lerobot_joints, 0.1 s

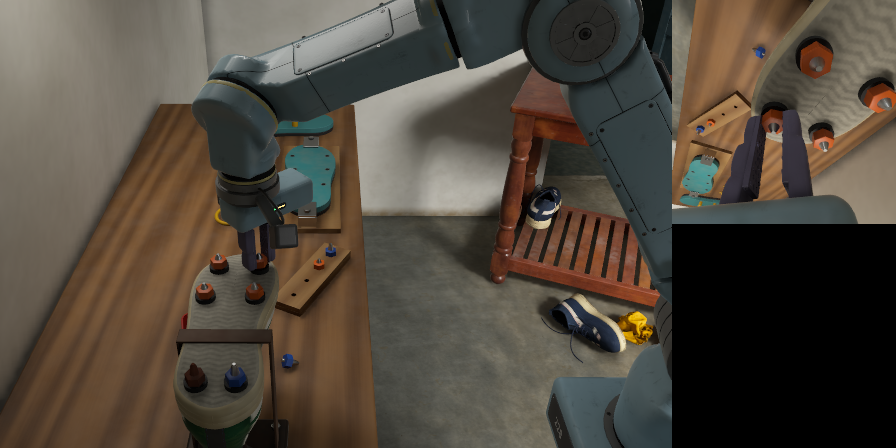R joints 12 27 7 87 -25 77 21, 587 -74 206, 0 0 -100, 75 66 0, 15. Torso joints 424. Camera 490 570 681, 0 -83 -55, -100 0 1
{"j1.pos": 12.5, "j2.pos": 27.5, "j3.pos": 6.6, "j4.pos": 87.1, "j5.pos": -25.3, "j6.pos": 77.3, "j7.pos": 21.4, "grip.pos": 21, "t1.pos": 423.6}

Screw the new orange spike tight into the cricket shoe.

{"j1.pos": 8.2, "j2.pos": 27.6, "j3.pos": 0.0, "j4.pos": 86.7, "j5.pos": -22.0, "j6.pos": 77.2, "j7.pos": 45.6, "grip.pos": 0, "t1.pos": 423.6}
